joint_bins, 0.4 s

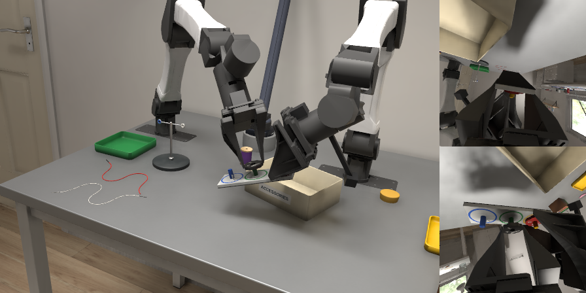R joints 52 28 77 30 90 22, 379 134 927, 43 55 -72, -56 78 27, 38. L joints 1 1 113 51 38 -72, 372 185 915, 15 -79 -59, 98 17 1, 54. Camera 1087 417 1257, -83 -42 -37, -47 88 4

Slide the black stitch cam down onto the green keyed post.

128 132 128 127 127 129 94 128 128 128 128 128 128 148
